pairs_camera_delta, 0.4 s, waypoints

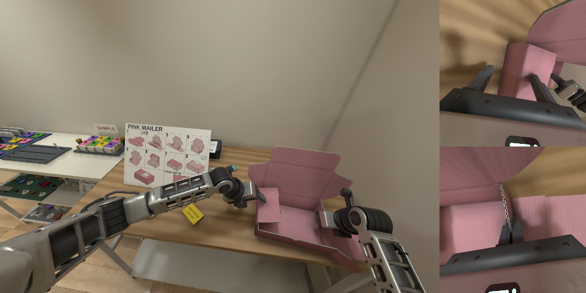R 384 280 551, 5 46 89, 99 7 -9, 2. L 124 209 558, 58 53 62, 81 -33 -48, 80. Base. Camera 573, 0 -82 -57

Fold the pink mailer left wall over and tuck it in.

R: position x=-2 y=+6 z=+2 rotation rx=-0.5 ry=-0.2 rz=-0.1 grip=-2 | L: position x=+5 y=+1 z=+0 rotation rx=-0.1 ry=+0.1 rz=+0.3 grip=-35 | base forward=+0 left=+0 turn_left=+0.0
